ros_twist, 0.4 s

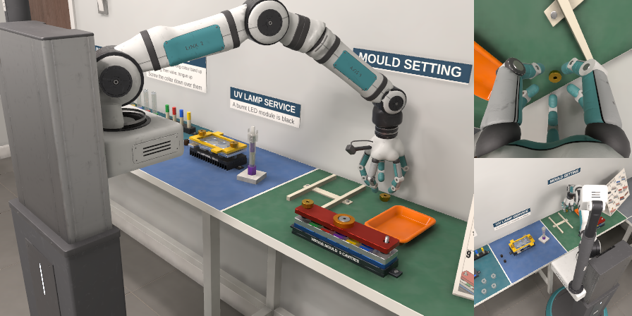R 692 -330 60, 10 0 -99, 99 0 10, 55, tips 0 -36 147, 34 -11 147, 21 28 147, -21 29 147, -34 -11 146. Base. Camera -470 -944 633, 64 67 -37, 72 -69 1

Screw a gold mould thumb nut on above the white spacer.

twist: {linear: {x: 0.009, y: -0.008, z: -0.045}, angular: {x: 0.00, y: 0.00, z: 0.00}}
gripper: {position: 0.055}
thumb: {thumb_x: 0.000, thumb_y: 0.000, thumb_z: 0.000}
index: {index_x: 0.000, index_y: 0.000, index_z: 0.000}
middle: {middle_x: 0.000, middle_y: 0.000, middle_z: 0.000}
ring: {ring_x: 0.000, ring_y: 0.000, ring_z: 0.000}
little: {little_x: 0.000, little_y: 0.000, little_z: 0.000}
cmd_vel: {linear: {x: 0.000, y: 0.000}, angular: {z: 0.000}}
